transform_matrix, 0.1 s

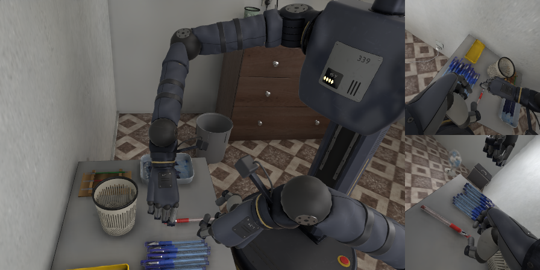R 564 -94 647, 2 -1 -100, 43 90 0, 12, tips 17 28 106, 17 66 108, 6 43 75, -10 40 66, -21 39 60. L 539 34 793, -27 -81 -52, -79 -13 60, 12, tips 17 -28 106, 17 -66 108, 6 -43 74, -10 -41 66, -22 -40 60. Camera 827 316 1263, -52 -63 -58, -81 58 10
right matrix: -0.901 0.432 0.021 0.564 0.432 0.902 -0.005 -0.094 -0.021 0.004 -1.000 0.647; gripper: 0.012; thumb: 0.017 0.028 0.106; index: 0.017 0.066 0.108; middle: 0.006 0.043 0.075; ring: -0.010 0.040 0.066; little: -0.021 0.039 0.060
left matrix: 0.552 -0.790 -0.266 0.539 -0.571 -0.126 -0.811 0.034 0.608 0.600 -0.520 0.793; gripper: 0.012; thumb: 0.017 -0.028 0.106; index: 0.017 -0.066 0.108; middle: 0.006 -0.043 0.074; ring: -0.010 -0.041 0.066; little: -0.022 -0.040 0.060

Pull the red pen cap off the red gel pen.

right matrix: -0.901 0.434 0.022 0.564 0.434 0.901 -0.005 -0.094 -0.022 0.006 -1.000 0.630; index: 0.017 0.067 0.107; ring: -0.010 0.040 0.067
left index: 0.017 -0.067 0.107; middle: 0.006 -0.044 0.075; little: -0.021 -0.040 0.060
